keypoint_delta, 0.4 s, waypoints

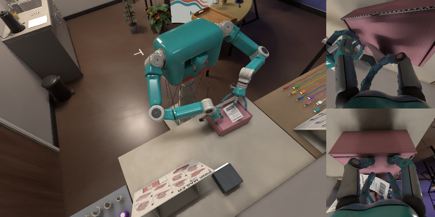R 261 937 550, 44 88 18, 30 -33 90, 39, tips 0 -26 123, 28 0 123, 0 27 123, -26 0 123. L 371 890 600, -29 79 -53, 39 61 69, 0, tips 0 6 111, 76 0 122, 0 -3 110, -75 0 122. Base. Camera 1035, -9 82 56, 99 11 0

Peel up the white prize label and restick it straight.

R501509499495505491502495514t500487503i503500501m500500500r500500500 L488508504511502498514502496t500487490i500500500m500520476r500500500 B500500500
